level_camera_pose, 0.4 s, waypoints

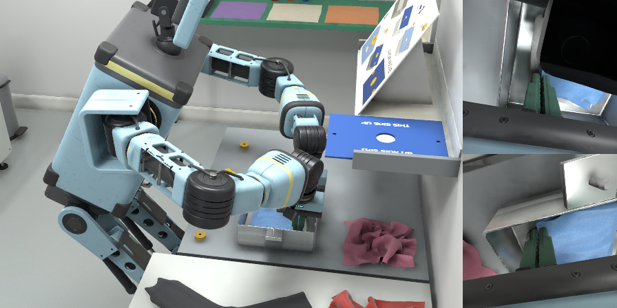R 145 1004 1221, -3 99 13, -98 -5 19, 2. L 160 1005 1303, -8 99 -11, -98 -6 19, 3. Base. Camera 1041, -1 53 85, 100 2 0
R536751555497599513402495519002 L540751576492599489402494519003 B500500500

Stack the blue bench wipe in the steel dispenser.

R537752555497599513402495519000 L540752576492599489402494519005
